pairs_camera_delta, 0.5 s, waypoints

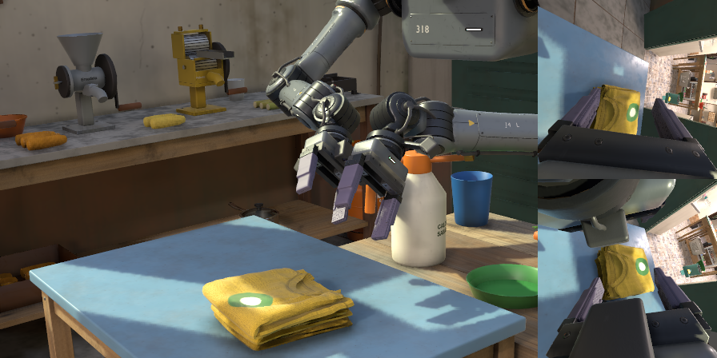R 93 38 1385, -17 76 -63, -66 -57 -49, 87. L 151 60 1286, -32 81 -49, -66 -56 -50, 86. Base. Camera 1337, -6 -97 -24

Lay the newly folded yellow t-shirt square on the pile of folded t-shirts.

R: position x=-12 y=-42 z=-16 rotation rx=+4.0 ry=+1.4 rz=-6.3 grip=+7 | L: position x=-13 y=-42 z=-17 rotation rx=+4.0 ry=+1.5 rz=-6.3 grip=+8 | base forward=+0 left=+0 turn_left=+0.0
